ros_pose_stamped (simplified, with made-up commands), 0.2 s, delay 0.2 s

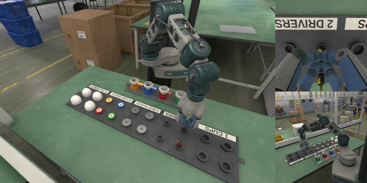R 578 -39 66, 0 0 -100, 97 23 0, 1, tips 0 -9 158, 10 0 158, 0 11 158, -10 0 157. Base. Camera 926 -265 575, -75 3 -66, 7 100 -3
pose: {position: {x: 0.5782, y: -0.0395, z: 0.0661}, orientation: {x: 0.622, y: 0.783, z: 0.000, w: 0.000}}
gripper: {position: 0.0006}
thumb: {thumb_x: 0.0000, thumb_y: -0.0091, thumb_z: 0.1576}
index: {index_x: 0.0097, index_y: 0.0000, index_z: 0.1577}
middle: {middle_x: 0.0000, middle_y: 0.0105, middle_z: 0.1581}
ring: {ring_x: -0.0101, ring_y: 0.0000, ring_z: 0.1574}
base: {forward: 0.0000, left: 0.0000, turn_left: 0.000}

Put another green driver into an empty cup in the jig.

pose: {position: {x: 0.5775, y: -0.0396, z: 0.0789}, orientation: {x: 0.622, y: 0.783, z: 0.000, w: 0.000}}
gripper: {position: 0.0000}
thumb: {thumb_x: 0.0000, thumb_y: 0.0014, thumb_z: 0.1520}
index: {index_x: -0.0065, index_y: 0.0000, index_z: 0.1484}
middle: {middle_x: 0.0000, middle_y: -0.0070, middle_z: 0.1483}
ring: {ring_x: 0.0053, ring_y: 0.0000, ring_z: 0.1488}
